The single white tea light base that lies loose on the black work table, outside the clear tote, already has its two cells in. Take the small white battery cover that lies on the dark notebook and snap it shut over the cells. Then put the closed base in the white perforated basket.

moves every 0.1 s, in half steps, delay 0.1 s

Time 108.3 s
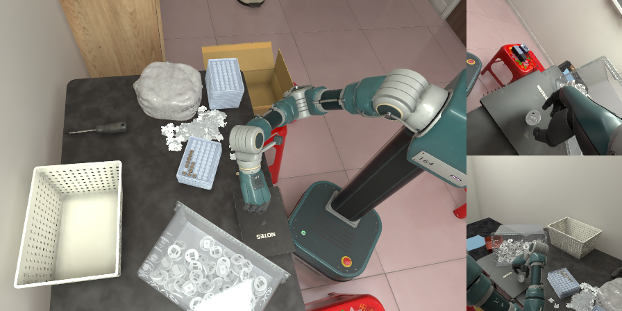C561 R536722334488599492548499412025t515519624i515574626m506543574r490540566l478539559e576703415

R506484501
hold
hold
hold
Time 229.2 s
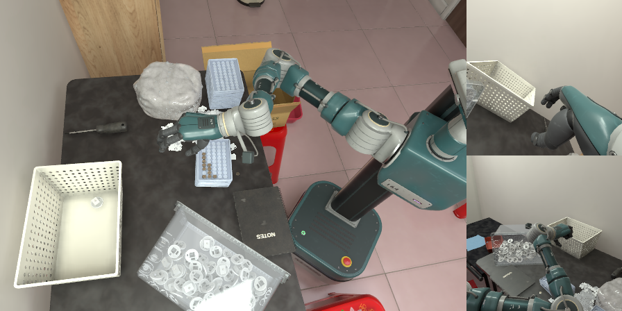C561 R482680352448585494415447492060t515509624i523584625m506584625r490540566l479539559e552682431

hold
hold
hold
hold
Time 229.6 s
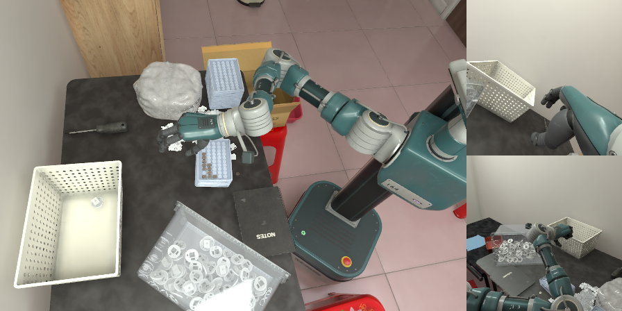C561 R482680352448585494415447492060t515509624i523584625m506584625r490540566l479539559e552682431

done
